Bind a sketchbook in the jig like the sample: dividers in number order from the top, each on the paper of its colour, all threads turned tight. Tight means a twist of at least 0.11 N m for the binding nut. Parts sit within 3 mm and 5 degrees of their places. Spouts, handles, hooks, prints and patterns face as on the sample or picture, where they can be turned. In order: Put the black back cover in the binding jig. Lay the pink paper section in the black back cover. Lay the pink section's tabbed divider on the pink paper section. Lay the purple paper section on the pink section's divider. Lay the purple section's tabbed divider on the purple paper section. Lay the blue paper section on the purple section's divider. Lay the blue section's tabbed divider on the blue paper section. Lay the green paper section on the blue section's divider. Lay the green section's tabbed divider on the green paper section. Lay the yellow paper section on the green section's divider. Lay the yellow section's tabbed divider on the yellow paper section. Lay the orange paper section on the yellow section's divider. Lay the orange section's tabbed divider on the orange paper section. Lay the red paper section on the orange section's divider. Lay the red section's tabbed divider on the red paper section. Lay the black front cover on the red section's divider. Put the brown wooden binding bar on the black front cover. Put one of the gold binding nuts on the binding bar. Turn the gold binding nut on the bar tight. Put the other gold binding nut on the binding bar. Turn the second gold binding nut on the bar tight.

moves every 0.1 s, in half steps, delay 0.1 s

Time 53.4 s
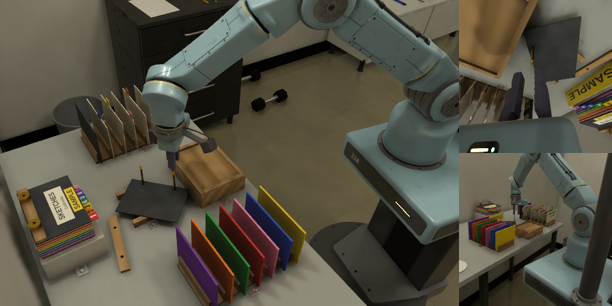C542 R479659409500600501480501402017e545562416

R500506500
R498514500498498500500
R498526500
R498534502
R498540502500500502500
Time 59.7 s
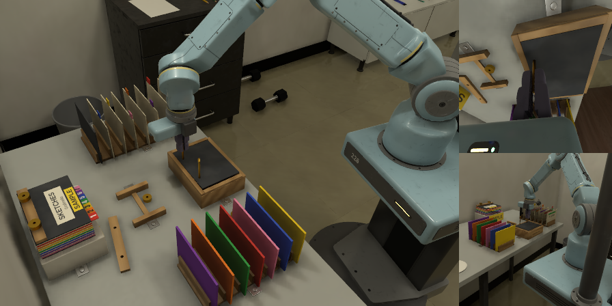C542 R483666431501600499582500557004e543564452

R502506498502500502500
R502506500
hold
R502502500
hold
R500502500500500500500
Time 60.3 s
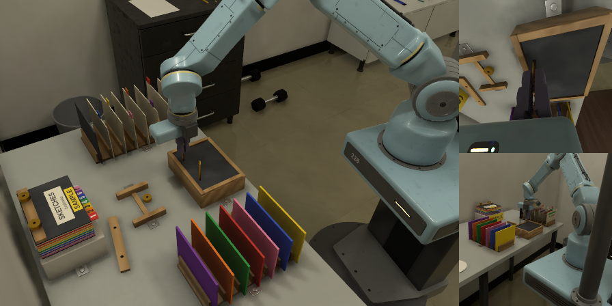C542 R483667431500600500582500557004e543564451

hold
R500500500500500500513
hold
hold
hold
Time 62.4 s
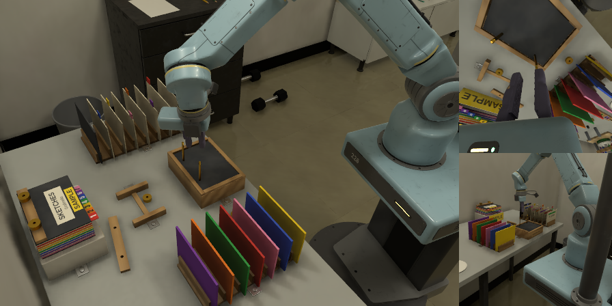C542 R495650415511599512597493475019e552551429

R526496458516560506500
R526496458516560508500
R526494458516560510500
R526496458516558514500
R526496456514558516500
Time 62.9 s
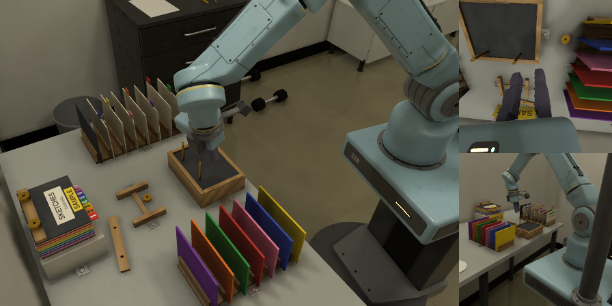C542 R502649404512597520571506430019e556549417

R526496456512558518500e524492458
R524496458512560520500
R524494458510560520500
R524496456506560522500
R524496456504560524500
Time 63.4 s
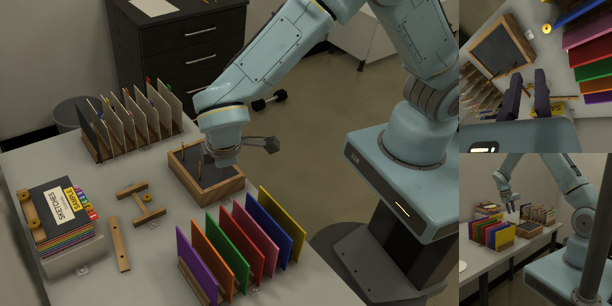C542 R509647391505597525514524404019e565546401

R524496458504560526500
R524496456500560526500
R522494456498560526500
R522494458496560526500
R524496456494560526500
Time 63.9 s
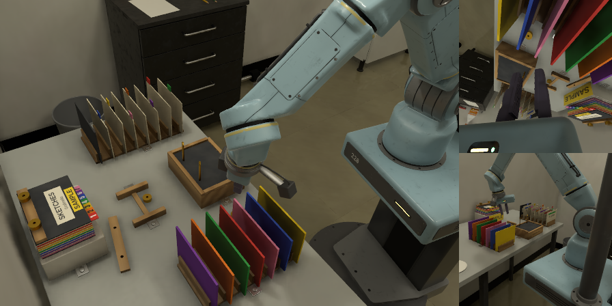C542 R516646379495597524454519413019e576544390

R522498460492558526500
R520498462490554524500
R516504468490542518500
R512510478492532512500
R506514488496518506500
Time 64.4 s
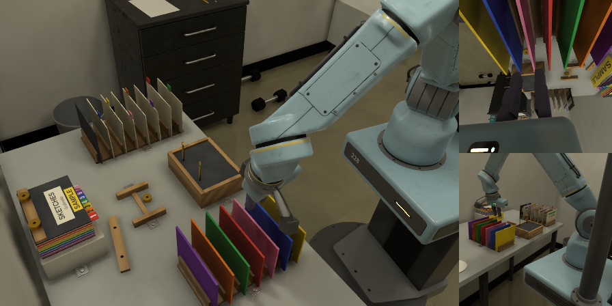C542 R521647369486597520418500442019e585544382

R502514496500506502500
hold
hold
R500500500
hold
hold
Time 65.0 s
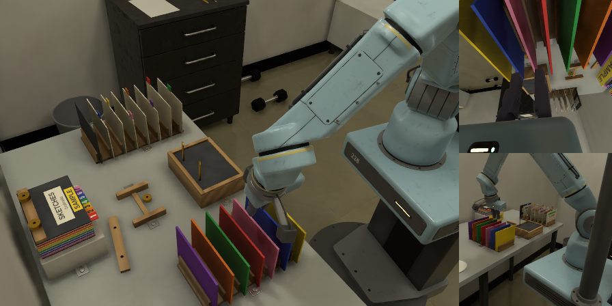C542 R521649369486597521417500445019e585545381

R500504500
R500512498
R500526498
R502538500
R504544502
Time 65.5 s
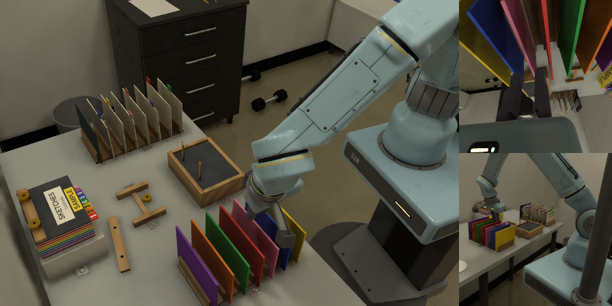C542 R521654368486597521417500444019e583548378

R506542504
R508530506
R506518504
R504508502
R502504502
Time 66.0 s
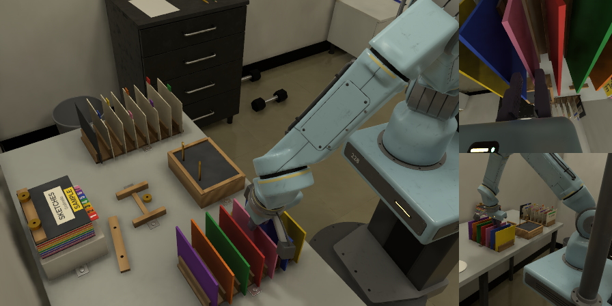C542 R523661369486597521417500444019e581551376

hold
hold
hold
R500500500500500500481
hold
hold
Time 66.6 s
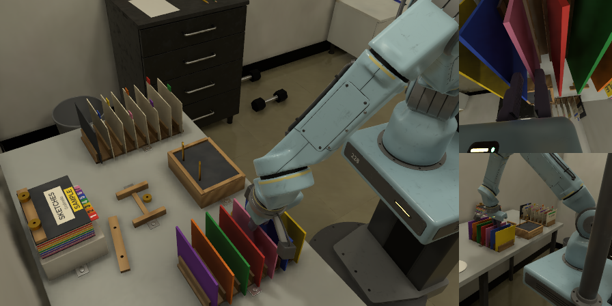C542 R523661369486597521417500444009e581551376

hold
hold
hold
R500490500
R500472500
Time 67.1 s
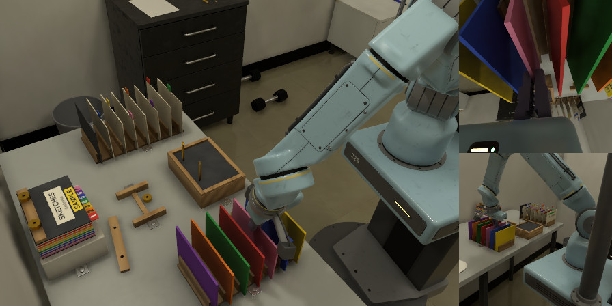C542 R523661369486597521417500444003e581551376

R500442500
R500408498
R500390500498502500500
R500390504496504498500
R498408512492512494500
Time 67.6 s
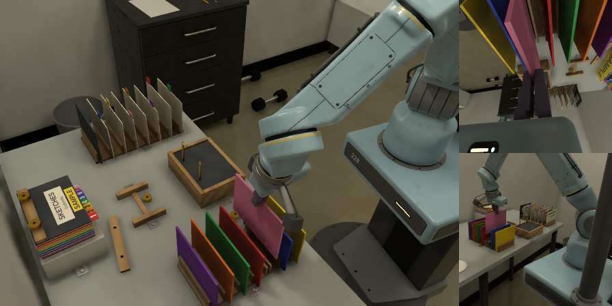C542 R523636370487597519416499446003e590539386

R496438524482526488500
R494468534474538482500
R494488538468544478500
R494494540464548476500
R492496542464548476500
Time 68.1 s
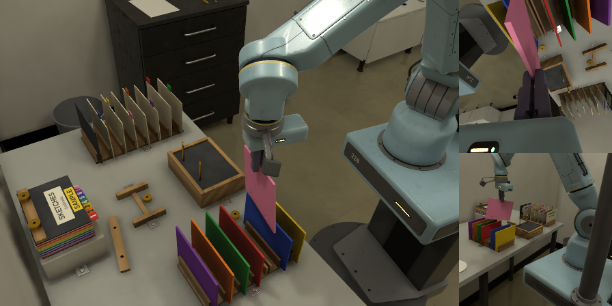C542 R522627379506600495403505478003e585534400

R492496542464548476500
R492498542464548476500
R490500542464548476500
R490506542464548476500
R490510542464550476500
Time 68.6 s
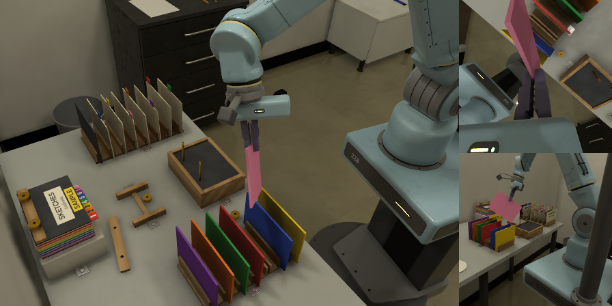C542 R519627390517588455405527518003e576534413

R488514542466550476500
R486518542466548476500
R486520542464548478500
R486524544464548478500
R486526544466548476500
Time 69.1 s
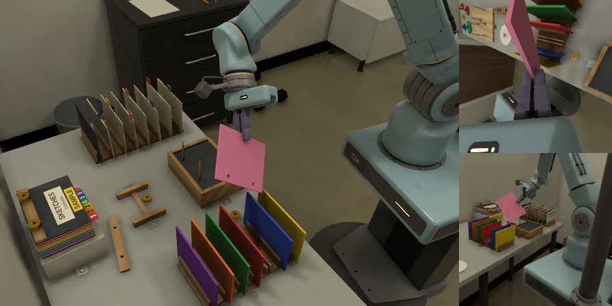C542 R515632402505564423430557543003e565539425

R486530544466548476500
R486532546464548476500
R484530546464548478500
R482532546466548478500
R484532548466548476500
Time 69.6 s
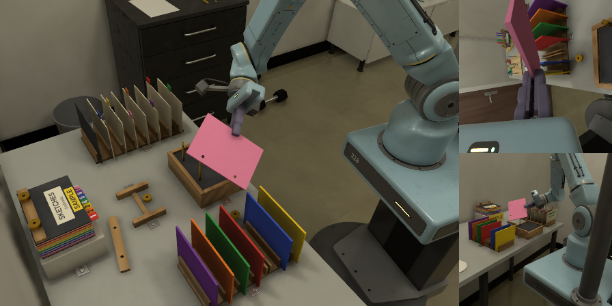C542 R511640415477537410467584543003e553550438

R482532550464550476500
R482532550464548478500
R484534550466548478500
R484534548468546478500
R486534542472538482500
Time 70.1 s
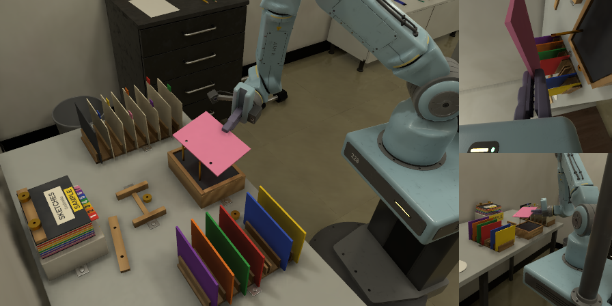C542 R506650429443516420502598518003e544563451

R490530528480526488500
R496522514490514494500
R500514504
R500506502500502498500
hold
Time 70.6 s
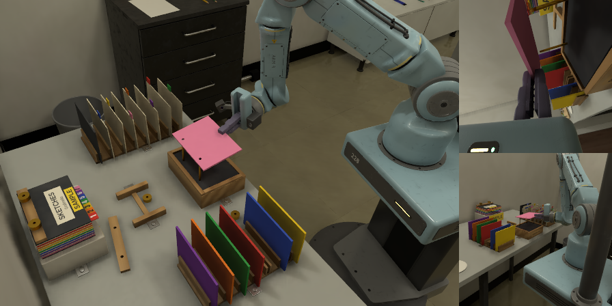C542 R505655433434512426510599508003e540569455

hold
hold
R498502500500498502500
R498504500
R498510500500500502500
R500514500
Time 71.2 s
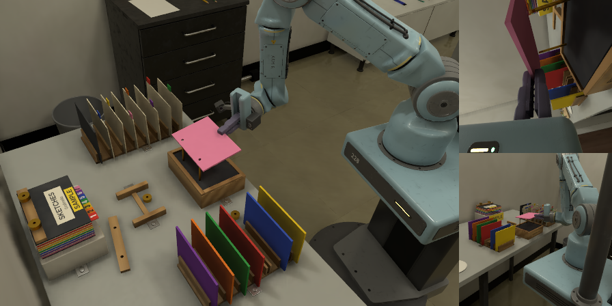C542 R504656433434512426509599508003e540570456

R500522500
R500528500
R500538500
R500544500
R502544500
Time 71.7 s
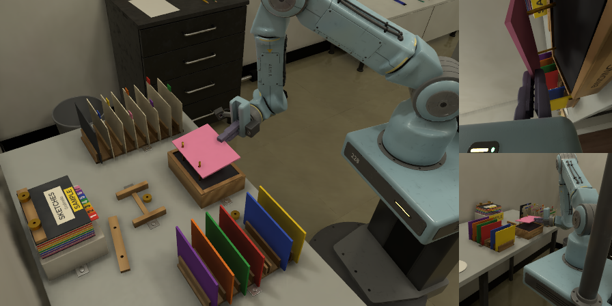C542 R504664433434512426509599508003e536579458

R502538500
R500526500
R500512500
R500504500
hold
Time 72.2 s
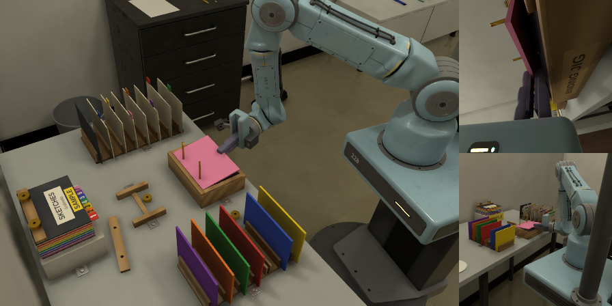C542 R504671433434512426509599508003e534585460

hold
hold
R500500500500500500513
hold
hold
hold
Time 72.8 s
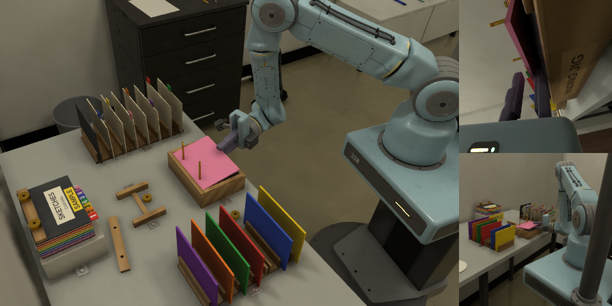C542 R504671433434512426509599508019e534585460

R504500502
R510500506
R518498512
R528494520
R530484522500496502500
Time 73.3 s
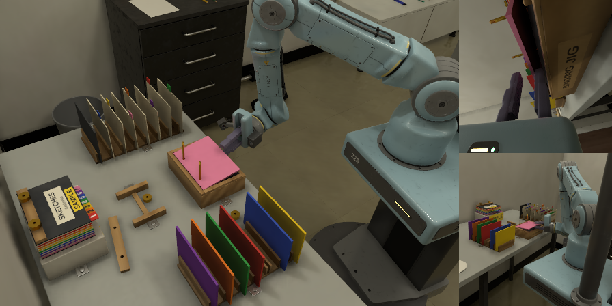C542 R508671436433512426509599508019e535584464

R522472520502492502500
R506462514510480506500
R490458508518464510500
R480460504522452512500
R474460502524446516500
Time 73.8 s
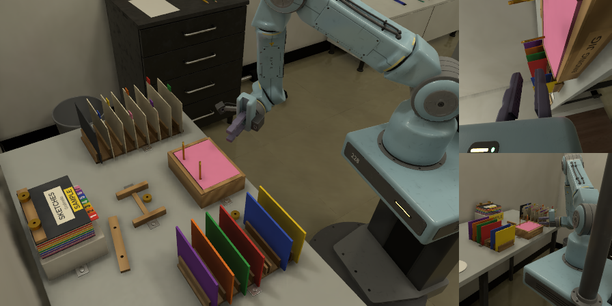C542 R509661439453518414498598521019e540574463

R472464504526444518500
R470470506526442520500
R470480506524442520500
R470488508522446522500
R470494508524444524500
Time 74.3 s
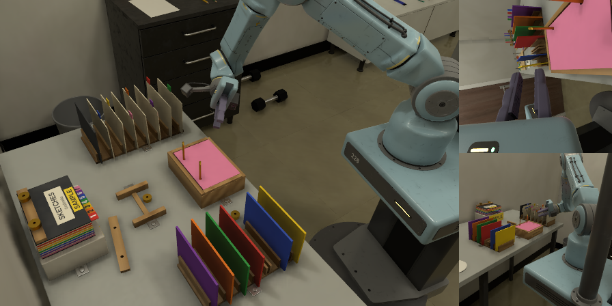C542 R501654441498536407464587534019e541570460

R468494508524444524500
R466494508524446526500
R466496510522448526500
R462494512522446528500
R458494514522446530500
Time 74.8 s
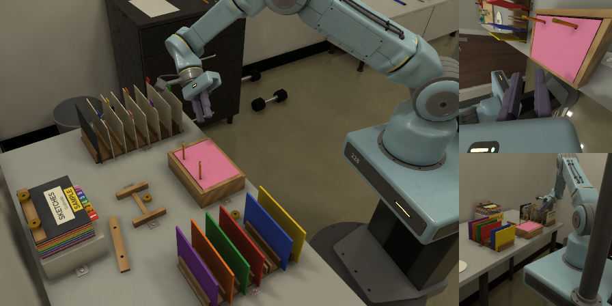C542 R491652444531559426429566523019e537575457

R458494514524448530500
R456494514524450532500
R452492514524452534500
R448492516524454534500
R444492516526456536500
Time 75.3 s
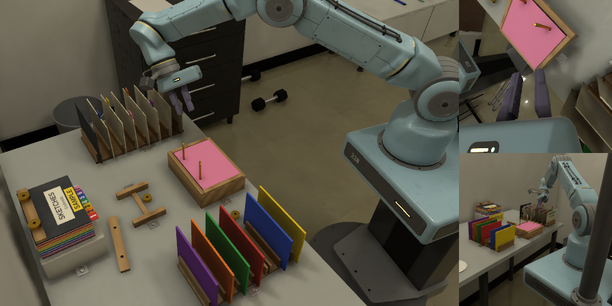C542 R479650448536584460408538496019e534579450

R442492516528456538500
R438488516530458540500
R432486518534462540500
R428486520536466540500
R428486518538468540500
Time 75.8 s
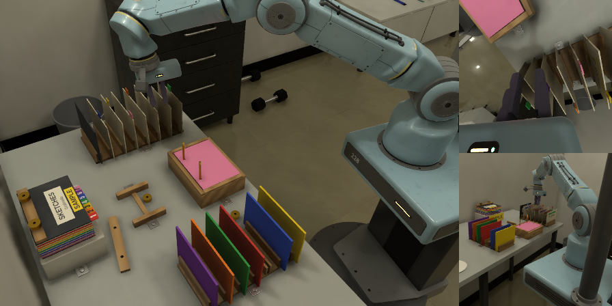C542 R461647452511599498406509466019e534578441

R428484520542470538500
R428482518544474534500
R436488516538480530500
R450498514530484522500
R470506510522490514500
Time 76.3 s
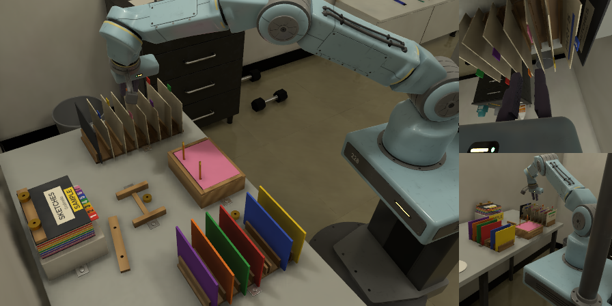C542 R443643457479592532416500446019e533580432

R486512504
R498512500502500502500
R500506502
hold
hold
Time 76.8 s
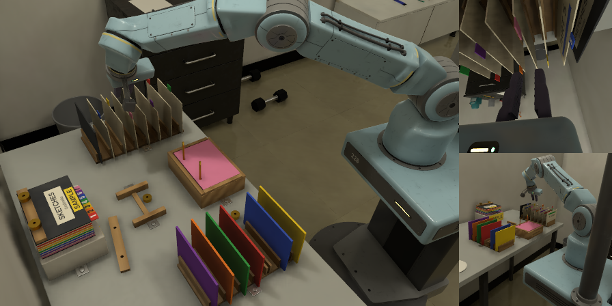C542 R441645457476590536417500444019e532581430

hold
R500506502
R500516502
R500536500
R500552500
R504558502
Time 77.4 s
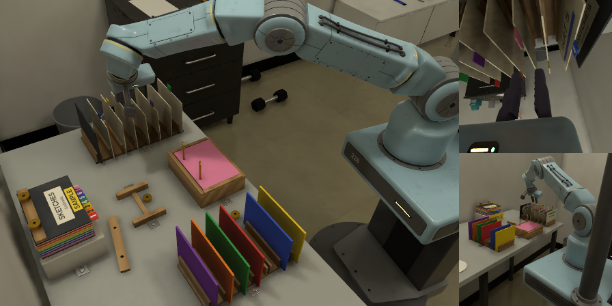C542 R441652458476590536417500444019e531584430

R508552504
R508534504
R510520506
R508510504
hold
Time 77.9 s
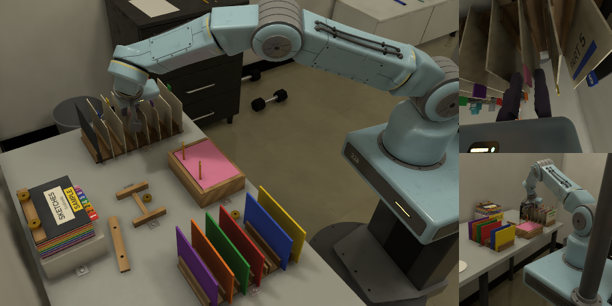C542 R443661459476590536417500444019e531586430

R500502500
hold
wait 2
R500498500500500500481
hold
R500500500
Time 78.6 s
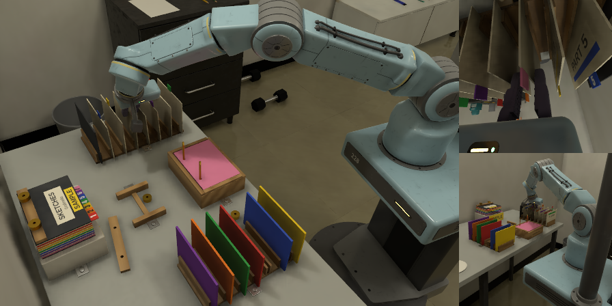C542 R443661459476590536417500444008e531586430

hold
hold
hold
R500492500
R500474500
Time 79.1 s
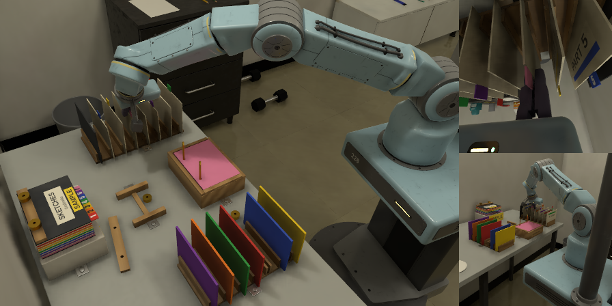C542 R443660459476590536417500444001e531585430

R500444500
R498412500
R500392500
R502382500
R510394498496506498500
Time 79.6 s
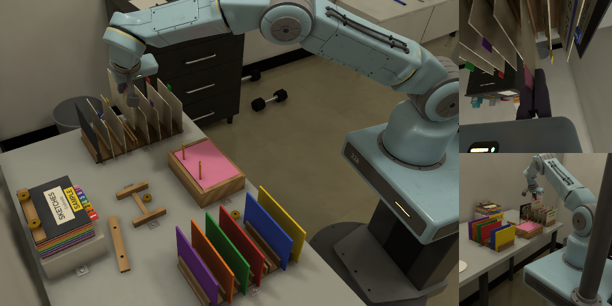C542 R444636459476590536417500444001e535575430

R524416496490516492500
R540444492482526486500
R556468488472538482500
R564482484466544478500
R564488482466546476500
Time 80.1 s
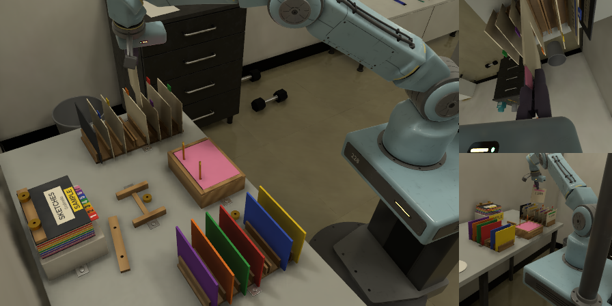C542 R456621456496598520405502470001e538569434

R560494480466546476500
R554498480464548476500
R548506480464548476500
R544520480464548476500
R542528480464548476500
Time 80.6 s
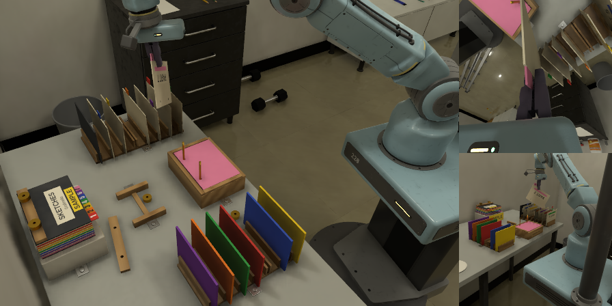C542 R470622451519597484403520510001e539567441

R538530482464546476500
R536530482464548476500
R536530482466548476500
R536528482466546478500
R534528482466546478500
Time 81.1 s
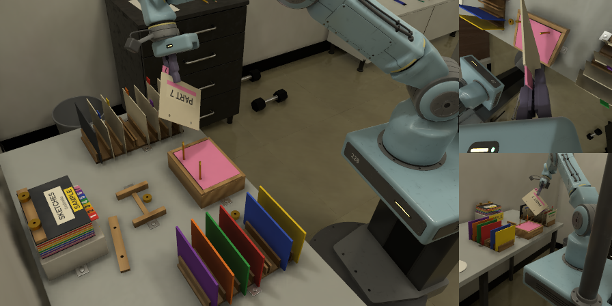C542 R480630446522580444422549539001e541565447

R532526484466546476500
R532526486464548476500
R532526486466548478500e508492524
R532526488466546478500e510492522
R530526488466546478500
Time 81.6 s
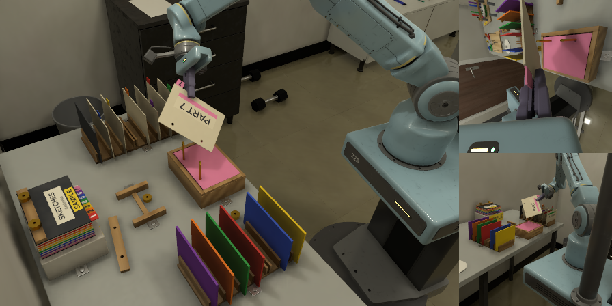C542 R488637442504553415455577545001e544563452

R528526490466548478500
R530526490466546478500
R530530490466546478500
R528532492466546478500
R528534494466544478500
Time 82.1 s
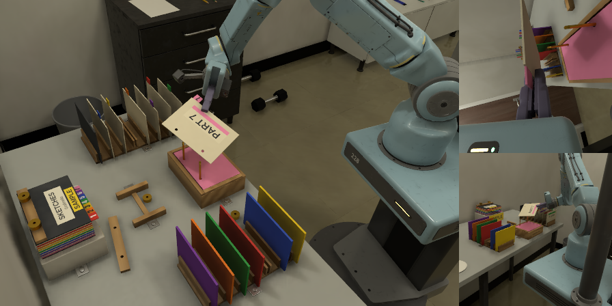C542 R496645439472525407491595528001e543565456

R526536496468542480500
R520536496476534484500
R514534498484522488500
R506524498492510494500
R502514500496504498500
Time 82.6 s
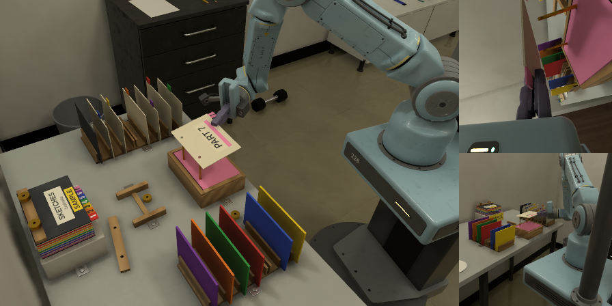C542 R501654439450512414509599508001e540571460

R500506500
hold
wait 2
R500502500
R502506500
R502510500
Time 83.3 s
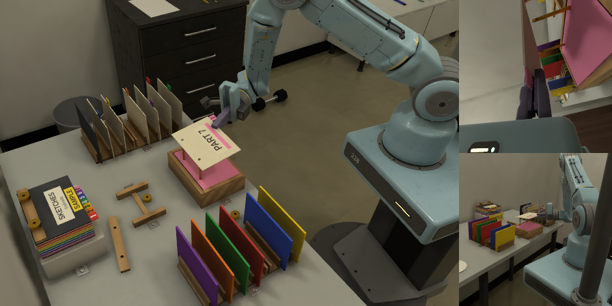C542 R501655439449511415510599507001e540573460

R500512500
R500520500502500502500
R500528502
R500536502500500500500
R500540500
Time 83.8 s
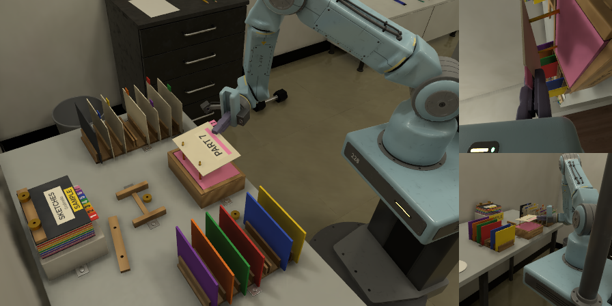C542 R501661439449512415509599508001e537578462

R500540498
R500536500
R500524500
R502514500
hold
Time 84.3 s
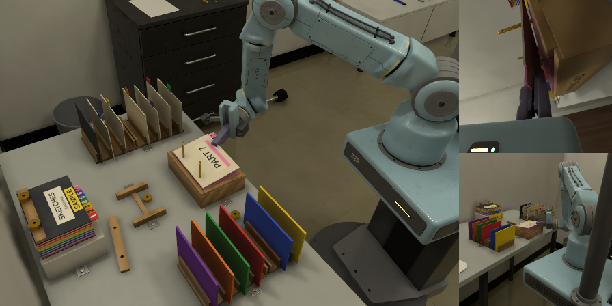C542 R501670439449512415509599508001e535586464

hold
hold
R500500500500500500513
hold
hold
hold
